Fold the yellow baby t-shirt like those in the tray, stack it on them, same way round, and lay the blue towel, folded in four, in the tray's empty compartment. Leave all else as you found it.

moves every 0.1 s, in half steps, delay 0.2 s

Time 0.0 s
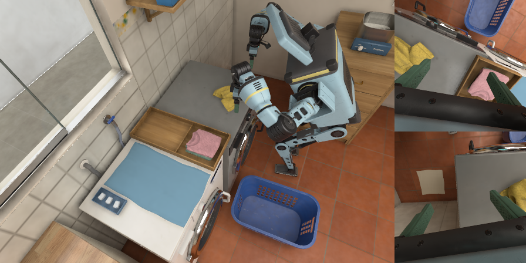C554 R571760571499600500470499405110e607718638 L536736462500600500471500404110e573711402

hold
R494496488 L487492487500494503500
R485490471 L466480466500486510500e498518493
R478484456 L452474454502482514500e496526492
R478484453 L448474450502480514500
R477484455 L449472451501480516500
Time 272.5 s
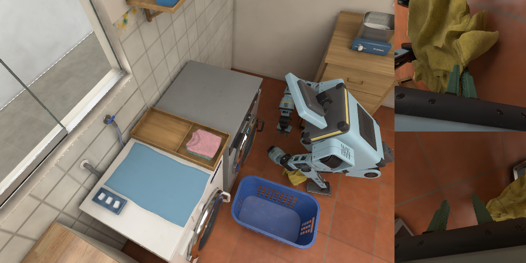C554 R653952549517598495583483447044e667850607 L654980492564574480429567522005e629887449

hold
L500500500
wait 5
L490492497499498504500
L479484494500496507500
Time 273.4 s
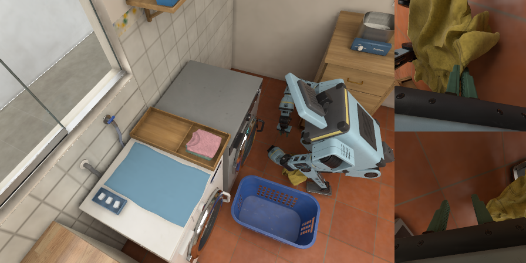C554 R653952549517598495583483447044e667850607 L654980493564574480429567522005e629886448

L475480493500494510500
L476480495497494510500
L475482493497494510500
L476482492498492509500
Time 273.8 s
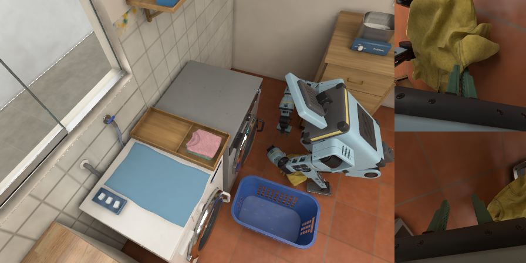C554 R653952549517598495583483447044e667850607 L649976491559579481423562518005e622885442

L467486487499488512500
L459490481502484514500
L456494479503480515500
L454494478503480515500
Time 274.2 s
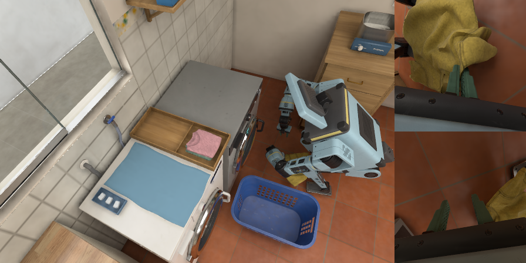C554 R653952549517598495583483447044e667850607 L643973489554583485418556512005e617884436

L455494480501482516500
L453492479501482516500
L454492478503480515500e477484457
L454494478503480515500
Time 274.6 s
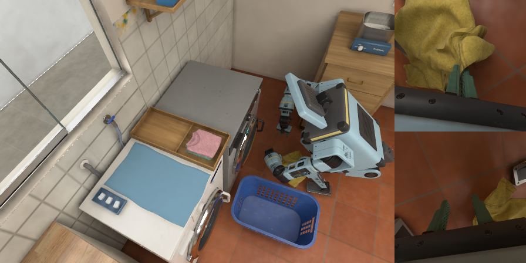C554 R653952549517598495583483447044e667850607 L633971485545589494411545501005e612881425

L454494478501482516500
L453492479501482516500
L453492479503480515500
L457492480503482515500
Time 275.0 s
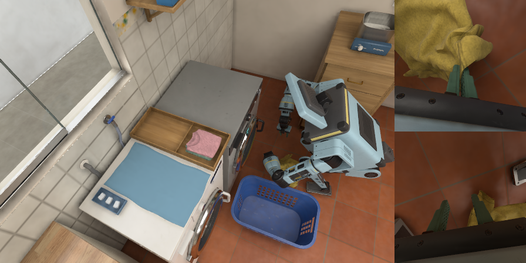C554 R653952549517598495583483447044e667850607 L622970480534594501407534488005e607878416

L474496488501490508500
L491498496500496503500
hold
hold
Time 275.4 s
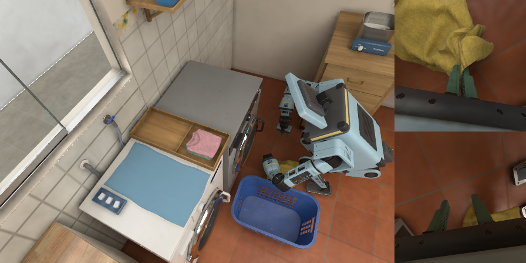C554 R653952549517598495583483447044e667850607 L615968477526596506406526479005e606876408

hold
hold
hold
hold
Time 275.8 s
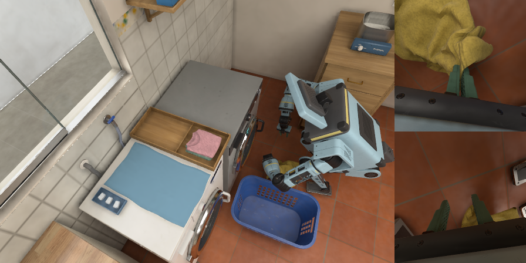C554 R653952549517598495583483447044e667850607 L615968477525597506406526479005e606875408

hold
hold
hold
hold
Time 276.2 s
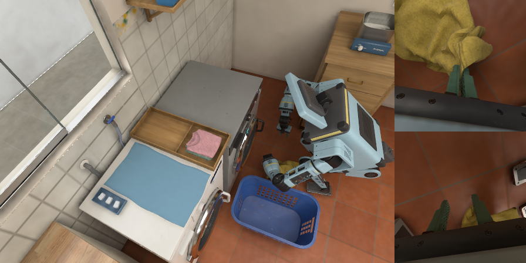C554 R653952549517598495583483447044e667850607 L615968477526597506406526479005e606875408

hold
hold
R484518478496504505500
R467536457493508510500
R460542450494510511500
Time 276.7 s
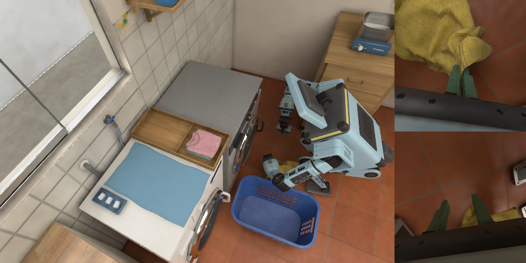C554 R652954547515599494583484446044e666852606 L615968477525597506406526479005e606875408

R460540450494510511500
R462540448491510511500
R460540450491510511500
R462542451493510512500
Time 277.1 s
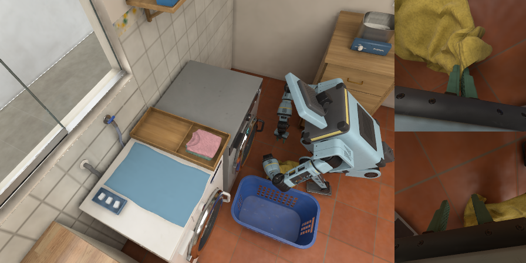C554 R644962537508599489580487442044e663858600 L615968477526597506406526479005e606875408

R460540450493510512500
R462540448491510511500
R462538454491510511500
R479524471
